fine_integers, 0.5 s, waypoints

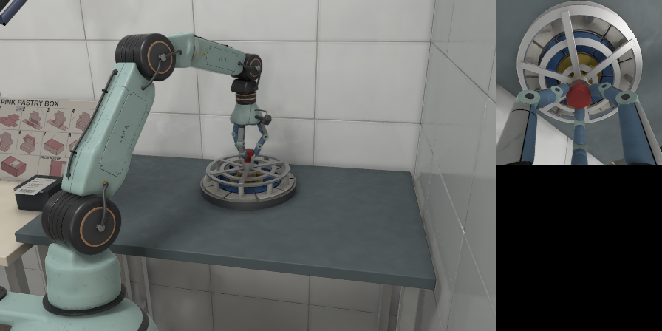R 487 -229 124, 0 0 -100, -39 92 0, 36, tips 0 -26 147, 22 13 147, -22 13 147. Base. Camera -777 -526 600, 90 21 -37, 22 -98 -2
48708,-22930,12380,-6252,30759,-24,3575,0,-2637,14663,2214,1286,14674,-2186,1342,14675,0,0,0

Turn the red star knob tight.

48695,-22943,12337,10173,29752,44,1830,0,-1574,14231,923,600,14070,-903,475,14037,-8,-5,0
